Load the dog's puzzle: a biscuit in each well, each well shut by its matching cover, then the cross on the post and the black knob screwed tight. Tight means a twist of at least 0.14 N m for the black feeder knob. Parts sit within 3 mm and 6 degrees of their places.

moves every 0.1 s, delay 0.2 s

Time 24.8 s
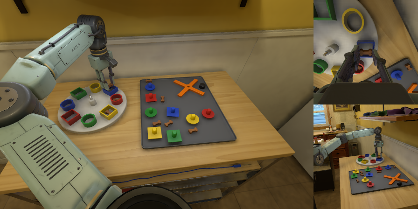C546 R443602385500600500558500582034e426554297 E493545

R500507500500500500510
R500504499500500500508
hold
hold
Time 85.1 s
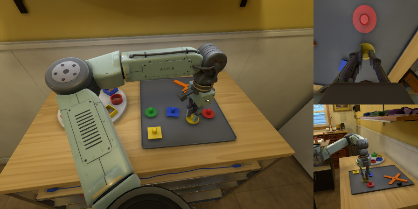C546 R537608341500600500533500406017e450551318 E493545

R458478518e474499480
R446489523e468505476
R438496525e466510474
R436499526e469511474
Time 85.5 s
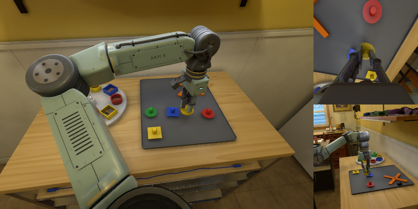C546 R525599347500600500533500406017e440550310 E493545

R434500527e473510475
R434501527e477510477
R434500527e481509480
R436501526e485508483
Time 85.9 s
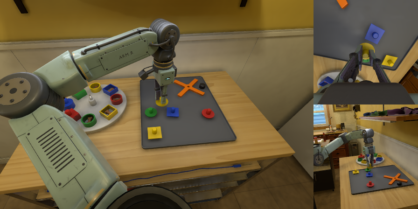C546 R499598358500600500533500406017e429555300 E493545

R435500527e489506487
R435500527e492505490
R435500528e495504494
R435501527e498503499
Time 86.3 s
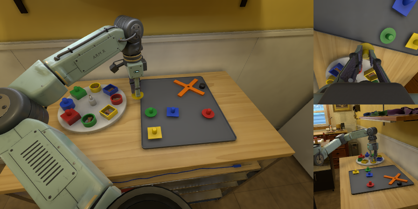C546 R472598369501600500533499406017e423558295 E493545

R435500528e501503502
R437500527e505501508
R439500526e509499513
R445500524e511499515
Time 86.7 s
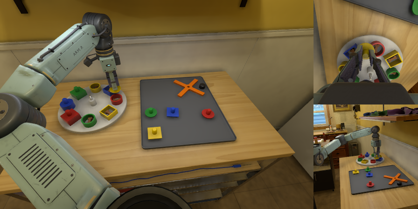C546 R445598380501600499533499406017e424559296 E493545

R459502518e510500514
R474504512
R488504506
hold
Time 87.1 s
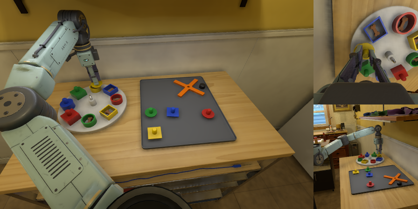C546 R425599388501600499533499406017e428559301 E493545

hold
hold
R501500501
R501502501
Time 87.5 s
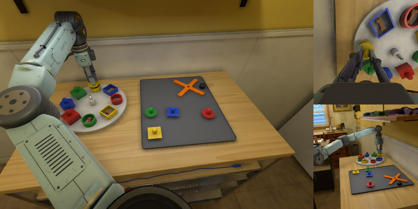C546 R423600389500600500533500406017e428560301 E493545

R501504501
R501505500
R500505500
R500504500
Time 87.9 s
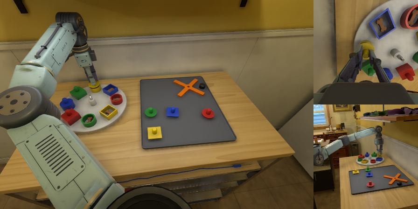C546 R423601389500600500533500406017e428560301 E493545

R500505500
R500506500
R500506501
hold
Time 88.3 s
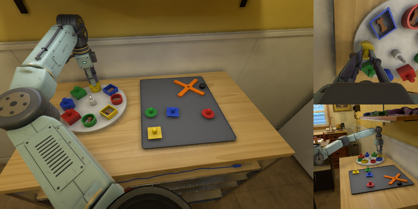C546 R423603389500600500533500406017e427561301 E493545

hold
R501501500500500500515
R500499500
R500492500
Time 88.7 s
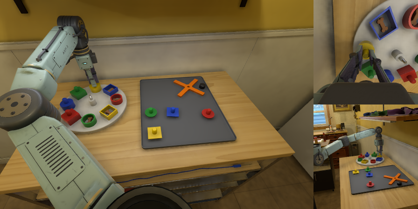C546 R423603390500600500533500406019e427562301 E493545

R500485500
R502482499
R506483497
R517488491e496492492
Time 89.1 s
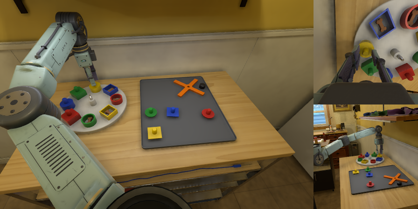C546 R423599389500600500533500406032e428560302 E493545

R530495484e490495485
R544500476e486498480
R553500472e487497480
R557500469e491487480
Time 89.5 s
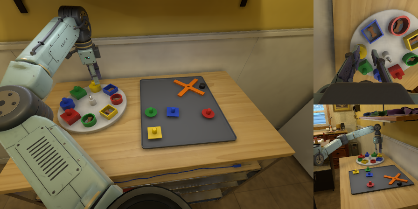C546 R435595383499600500533501406032e425557296 E493545

R558500469e495485484
R559503468e497490489
R560506468e498496494
R561509468e500498499
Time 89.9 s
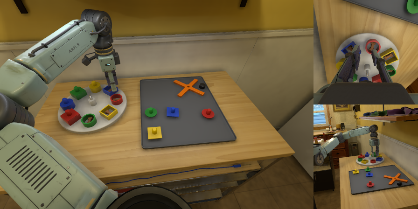C546 R458596371499600501533501406032e422553290 E493545

R559511469e502498503
R556512470e504500507
R552512472e506499509
R539510479e506499509
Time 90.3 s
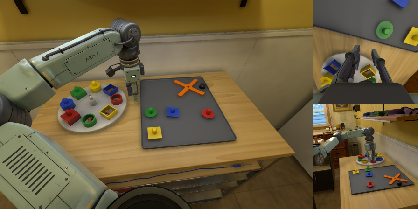C546 R482600357499600501533501406032e423552290 E493545

R525507487e504499506
R512504494
hold
hold
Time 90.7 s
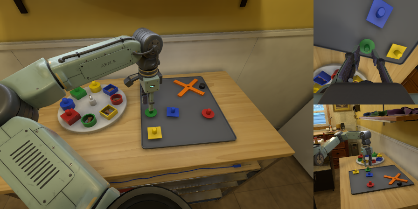C546 R493603351499600500533501406032e424551293 E493545

hold
R500506500
R500513500
R500517500
R500516500500500500482
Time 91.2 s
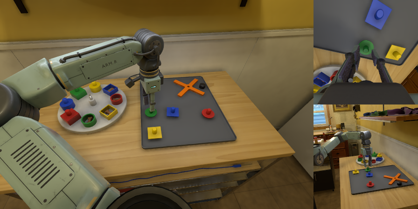C546 R494605351500600500533500406032e424552293 E493545

R500510500
R500505500
hold
hold
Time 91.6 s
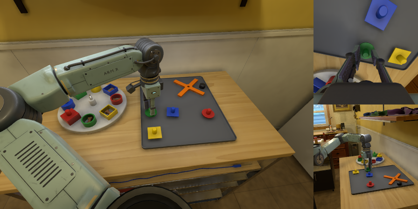C546 R494610351500600500533500406027e424555294 E493545

hold
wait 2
R498492500
R494482499e499490493
R482473496e494488484
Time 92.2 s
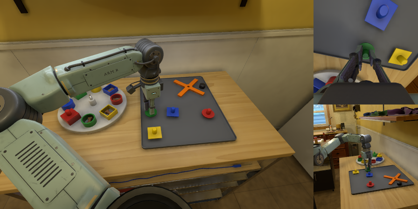C546 R494610351500600500533500406017e424554294 E493545

R469471493e488491474
R454479489e482499465
R443489487e479505458
R438496486e479510456
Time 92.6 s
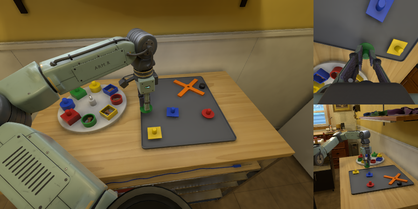C546 R485600349500600500533500406017e419551284 E493545

R439499486e482511457
R438500485e485511458
R440500486e491501459
R441500487e496491461
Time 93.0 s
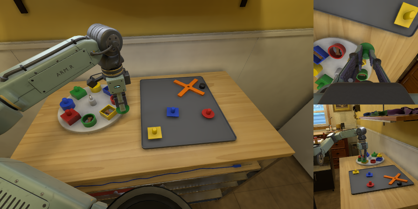C546 R460598343500600500533500406017e411556266 E493545

R447501487e497495466
R459502490e497502477
R474505494e498505488
R488504498
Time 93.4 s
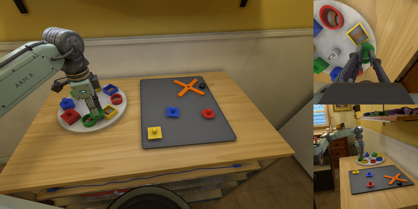C546 R436598338500600500533500406017e409555253 E493545

hold
R500500500500500500500
hold
hold
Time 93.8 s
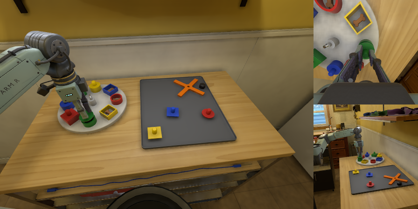C546 R432599337500600500533500406017e409556251 E493545

R501501501
R501502501
R501504500
R500504500
R500505500
R500505500
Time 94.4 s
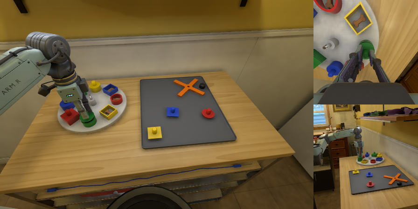C546 R432601337500600500533500406017e409556251 E493545

R500505500
R500504500
hold
hold
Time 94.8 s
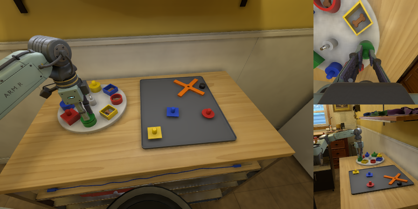C546 R432603337500600500533500406017e409558251 E493545

hold
R500500500500500500515
R500498500
R500492500
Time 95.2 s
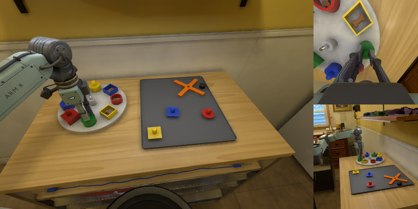C546 R432603337500600500533500406017e409558251 E493545

R500486500
R502482500e503489502
R507482501e503488502
R520489503e504489510
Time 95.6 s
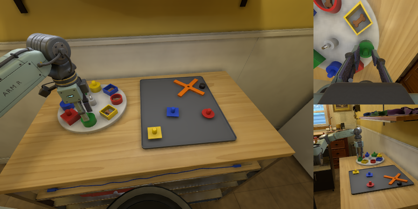C546 R432600337500600500533500406032e409556251 E493545

R536496506e504492516
R552500510e506490525
R565500512e509488534
R570500512e512487540
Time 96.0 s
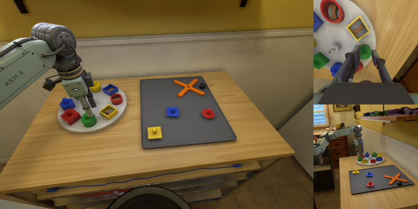C546 R443595339500600500533500406032e411551258 E493545

R572501512e516486543
R570503512e519487545
R571505512e522493550
R571508513e524506557
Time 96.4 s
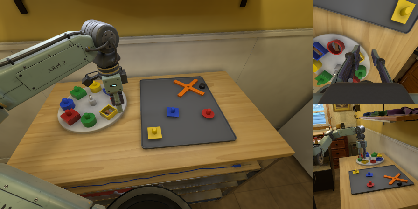C546 R471595343499600500533500406032e418545275 E493545

R569511513
R568513513
R561512511e534498543
R546510508
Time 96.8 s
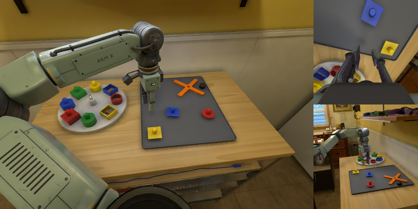C546 R500599348499600500533500406032e430546297 E493545

R529507505e517506521
R512504503e506509511
hold
R500500501
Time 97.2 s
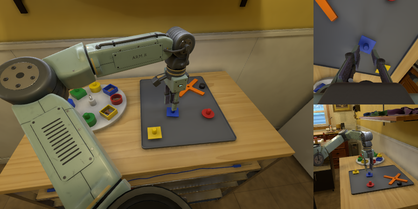C546 R517603351500600500533500406032e438548308 E493545

hold
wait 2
R500501500
R500507500
R500515500
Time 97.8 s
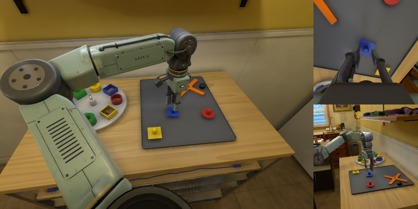C546 R518603351500600500533500406032e438548308 E493545

R500518499
R500516499500500500482
R500509500
R500504500
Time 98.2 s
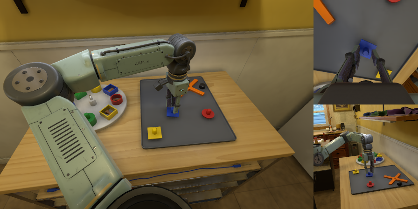C546 R518609351500600500533500406032e438551309 E493545

hold
hold
hold
hold
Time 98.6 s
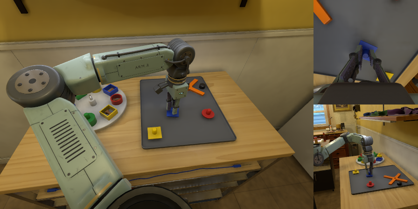C546 R518610351500600500533500406018e437552309 E493545

hold
R498492501
R494483503500501500500
R482474508500504500500e495490490
R468471514500507500500e489492485
